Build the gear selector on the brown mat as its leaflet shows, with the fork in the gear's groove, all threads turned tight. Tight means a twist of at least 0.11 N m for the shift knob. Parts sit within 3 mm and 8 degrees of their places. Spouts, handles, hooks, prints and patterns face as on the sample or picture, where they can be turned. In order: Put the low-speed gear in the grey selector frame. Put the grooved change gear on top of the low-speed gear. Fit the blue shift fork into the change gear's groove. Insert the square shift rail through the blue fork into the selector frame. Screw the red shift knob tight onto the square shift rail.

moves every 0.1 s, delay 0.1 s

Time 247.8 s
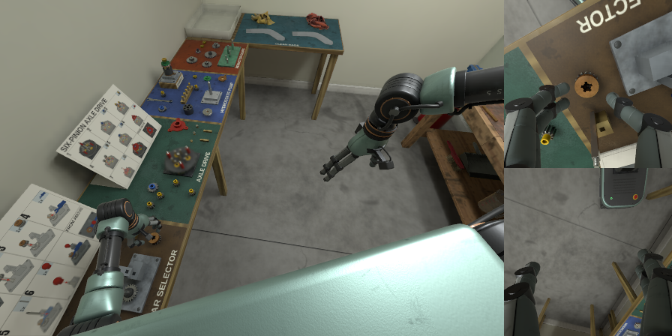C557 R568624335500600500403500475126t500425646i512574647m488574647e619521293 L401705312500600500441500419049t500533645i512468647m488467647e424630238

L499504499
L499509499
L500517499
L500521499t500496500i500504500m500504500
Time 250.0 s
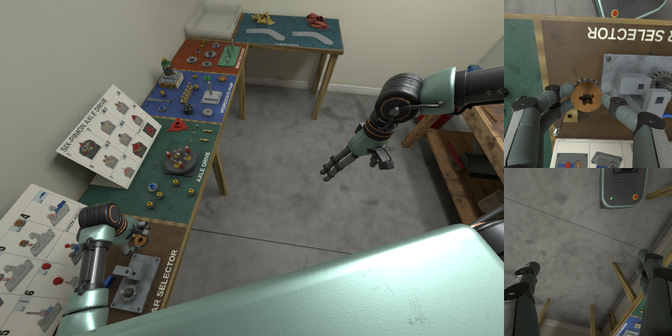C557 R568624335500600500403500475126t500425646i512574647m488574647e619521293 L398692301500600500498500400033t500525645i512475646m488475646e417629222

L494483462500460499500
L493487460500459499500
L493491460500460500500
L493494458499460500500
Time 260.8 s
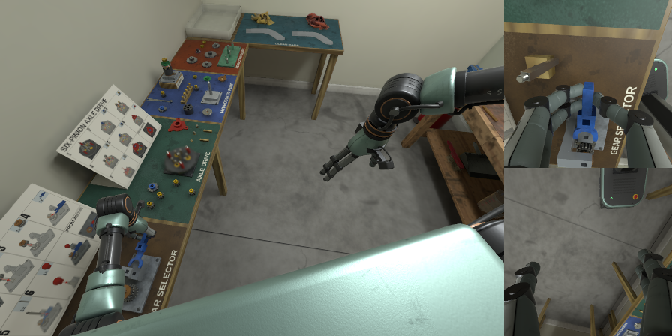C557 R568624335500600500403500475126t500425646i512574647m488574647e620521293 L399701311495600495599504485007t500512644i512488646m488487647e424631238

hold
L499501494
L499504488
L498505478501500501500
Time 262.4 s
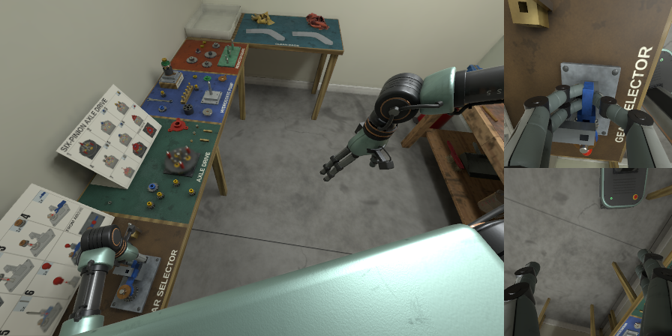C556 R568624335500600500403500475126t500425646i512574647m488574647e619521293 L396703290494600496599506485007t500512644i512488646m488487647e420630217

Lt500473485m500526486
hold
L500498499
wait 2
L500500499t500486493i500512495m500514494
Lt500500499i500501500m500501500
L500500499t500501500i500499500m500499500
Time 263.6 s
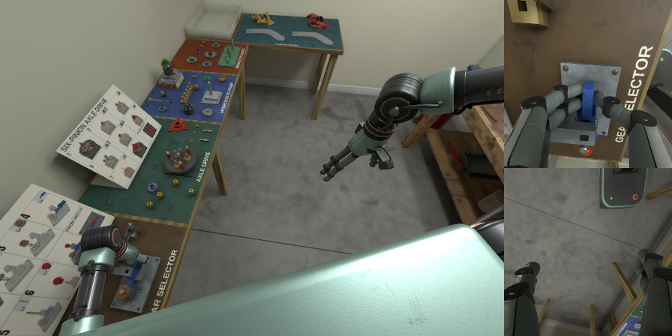C556 R568624335500600500403500475126t500425646i512574647m488574647e619521293 L396704290494600495599505485017t500518645i512483646m488483647e420630217

Lm500498499
L500498499
L499494501
L498489504501499500500
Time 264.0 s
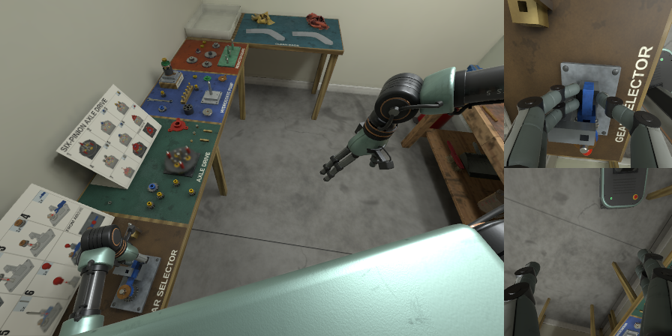C556 R568624335500600500403500475126t500425646i512574647m488574647e619521293 L396703290494600495599505485022t500520645i512481646m488481646e419630217

L494483515502494500500
L489479526503488501500t500498500i500502500m500502500
L483479539505479503500t500495499i500504499m500503499
L481483546507473504500t500499500i500502500m500502500
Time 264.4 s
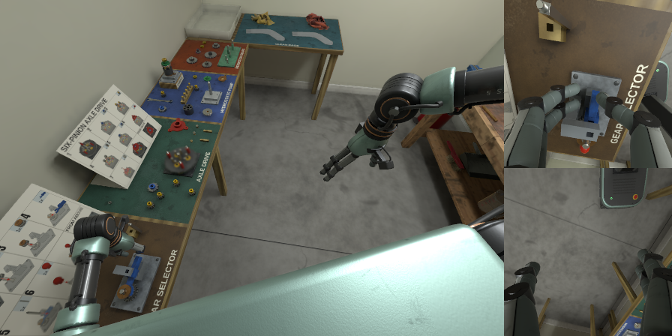C556 R568624335500600500403500475126t500425646i512574647m488574647e619521294 L392695301492600499600508503018t500518645i512482646m488482646e417629225

L482486546507474504500t500494498i500505498m500504499
L485490537505480504500t500501501i500500501m500500501
L489493526503488503500t500496499i500503499m500503499
L494496515t500503502i500498501m500499501
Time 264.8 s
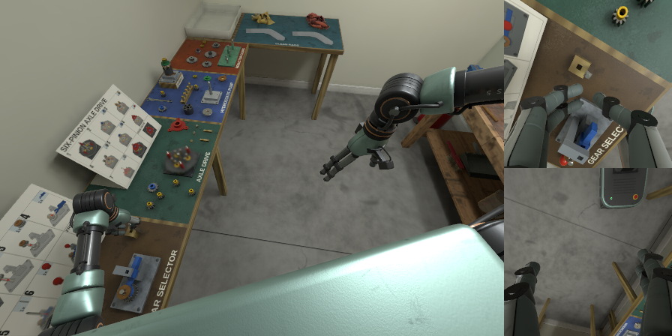C557 R568624335500600500403500475126t500425646i512574647m488574647e620521293 L385691317487599503594511533014t500516644i512485646m488484646e416628239

L497497506
L499498500500500500500t500503501
hold
hold
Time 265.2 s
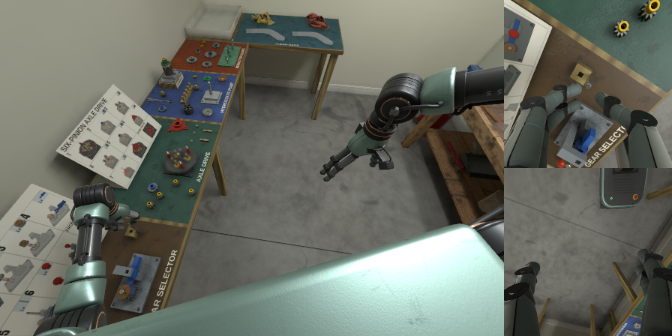C557 R568624335500600500403500475126t500425646i512574647m488574647e620522293 L384690319487599503593512534017t500518646i512484646m488484647e416628241

L500500500
hold
L500501499
L499505499
L499511499
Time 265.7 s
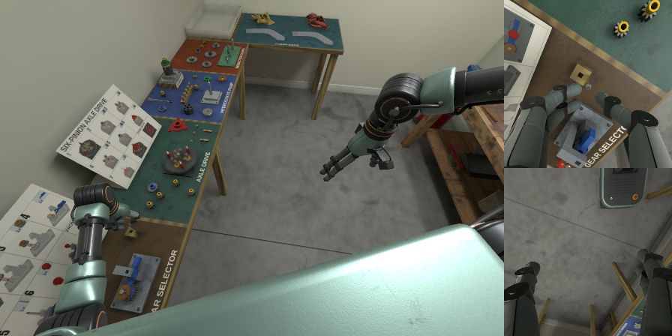C557 R568624335500600500403500475126t500425646i512574647m488574647e620521293 L384691319487599503593512534017t500518645i512483646m488483647e416628242

L499517500
L500518500t500495500i500505500m500505500
L500515499
L500508498t500495500i500505500m500505500
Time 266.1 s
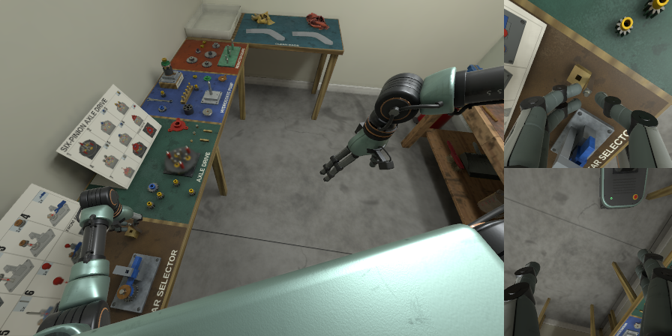C557 R568624335500600500403500475126t500425646i512574647m488574647e620521293 L384698320487599503593512534013t500516646i512485647m488486647e417628243

Lt500495500i500505500m500505500
Lt500495500i500505500m500505500
Lt500499500i500501500m500505500
Lt500501500m500505500
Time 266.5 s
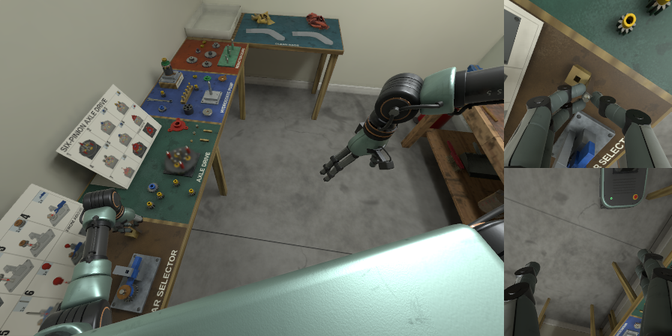C557 R568624335500600500403500475126t500425646i512574647m488574647e620521293 L384699319487599503593512534004t500511646i512489647m488491647e417628243

L499500499t500493497i500506497m500504498
Lt500487494i500511496m500507496
Lt500483492i500514494m500509495
hold
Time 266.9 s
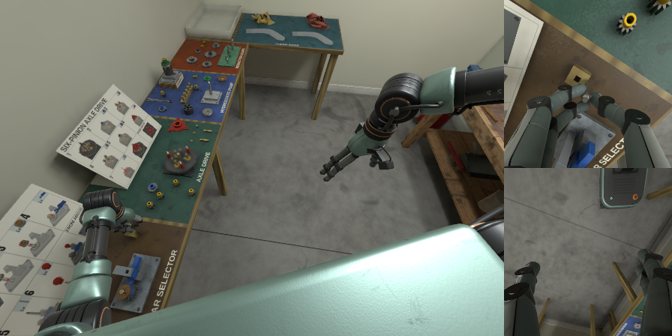C557 R568624335500600500403500475126t500425646i512574647m488574647e620521293 L384700319487599503593512534000t500508645i512489647m488498644e417628243

L500495499t500487494i500516494
L500489499i500516493
L500479498
L500467497
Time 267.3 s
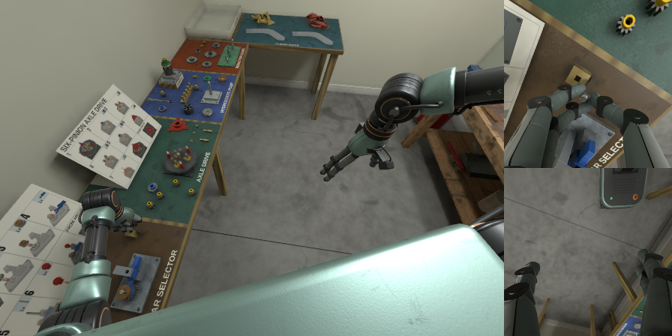C557 R568624335500600500403500475126t500425646i512574647m488574647e620521293 L384697319487599503593512534000t500508645i512489647m488499644e417628242

L503462488
L507466474500498500500
L510473461500497500500
L513474454500496500500
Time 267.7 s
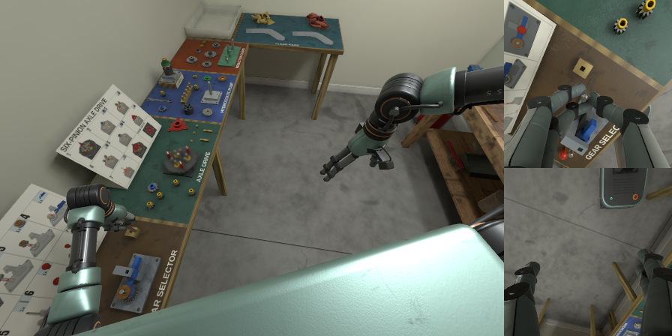C557 R568624335500600500403500475126t500425646i512574647m488574647e620522293 L386682312486599503593512536000t500508645i512489647m488499644e414628230

L514476451500495500500
L514477451500494500500
L513480453500495499500
L512485456499496499500
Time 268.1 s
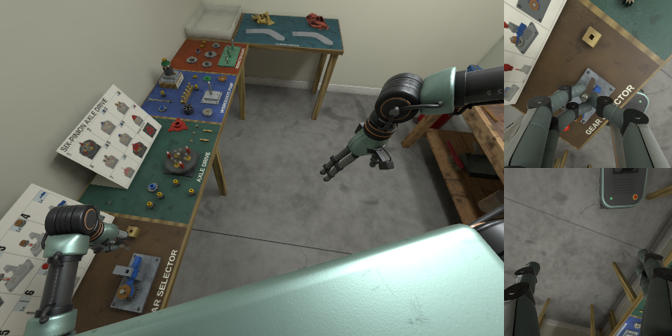C556 R568624335500600500403500475126t500425646i512574647m488574647e619521293 L392672292485599503590512542000t500508645i512489647m488500644e406623209

L509493465499497499500
L506501477
L503505489500499500500
L501503496
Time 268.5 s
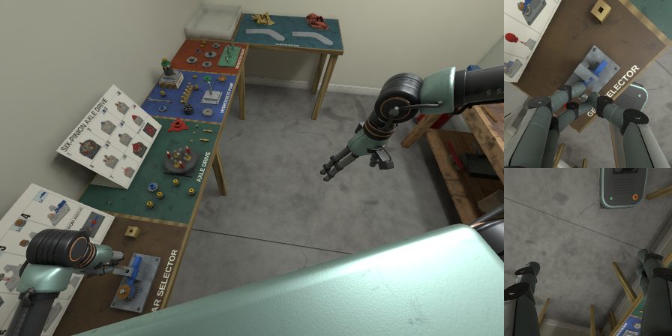C556 R568624335500600500403500475126t500425646i512574647m488574647e619521294 L396671279486599502588512545000t500508645i512489647m488500644e402618199

hold
hold
Li500517492
L500499498
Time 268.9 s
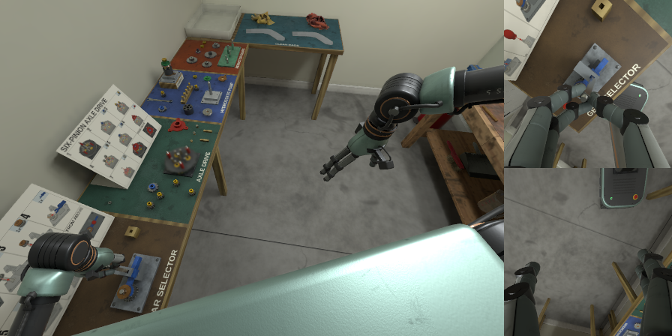C557 R568624335500600500403500475126t500425646i512574647m488574647e619521293 L396671279486599501588512546000t500508645i512489647m488500644e402618199

hold
L500500498
L500500498
hold
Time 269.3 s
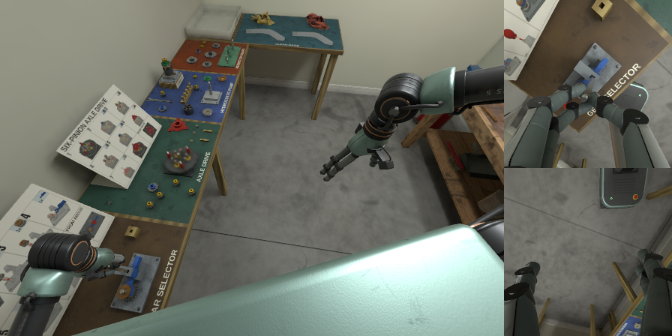C556 R568624335500600500403500475126t500425646i512574647m488574647e619521294 L396671279486599501588512545000t500508645i512489647m488500644e402618198

hold
hold
L500501500500500501500
L501502500499499502500
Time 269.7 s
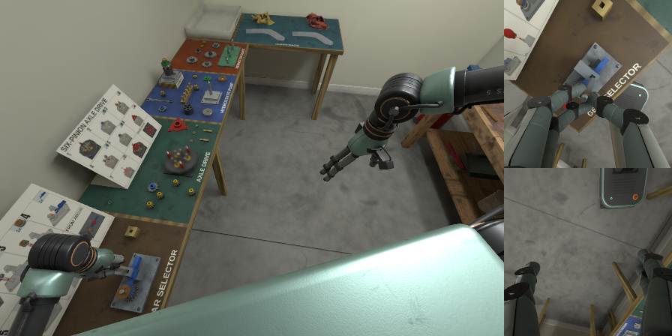C556 R568624335500600500403500475126t500425646i512574647m488574647e619521293 L396672279486599501588512545000t500508645i512489647m488500644e403618198

L501503500499498502500
L500503500
L500504500500499501500
L500504500
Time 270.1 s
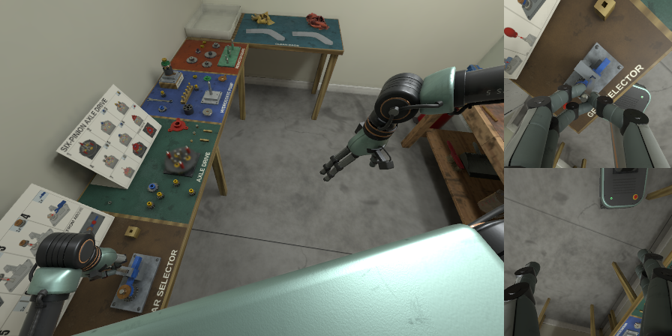C556 R568624335500600500403500475126t500425646i512574647m488574647e619521293 L396673279483599500587515547000t500508645i512489647m488500644e407621200

L500504499
L500505499
L500505499
L500505499
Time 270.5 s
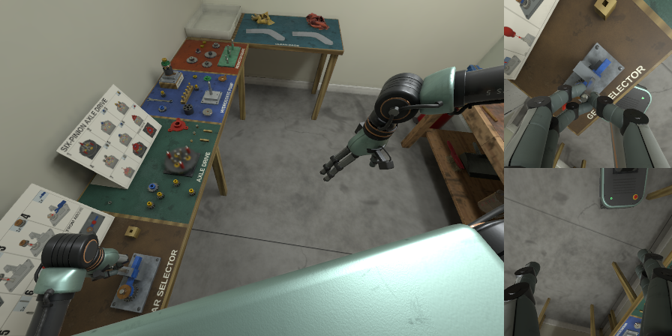C556 R568624335500600500403500475126t500425646i512574647m488574647e619521293 L396676279483599500587515547000t500508645i512489647m488500644e409622200

L500505499
L500505499
L500504499
L500504499t500488495i500518492
